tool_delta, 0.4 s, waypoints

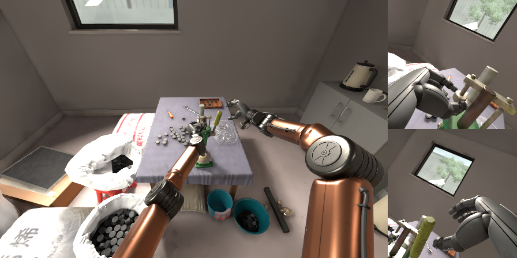R 171 418 671, -54 64 54, -10 -69 72, 50, tips 12 8 105, 18 71 105, 3 71 105, -10 72 102. L 27 551 755, 52 22 83, 85 0 -53, 12, tips 13 -22 104, 13 -57 105, 5 -36 62, -8 -34 55. Camera 881, 0 62 79, 100 0 0

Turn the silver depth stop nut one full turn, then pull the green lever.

R500500500500500500501t500500500i500500500m500500500r500500500 L500499500496500501488t501485496i502515495m500500499r500500499
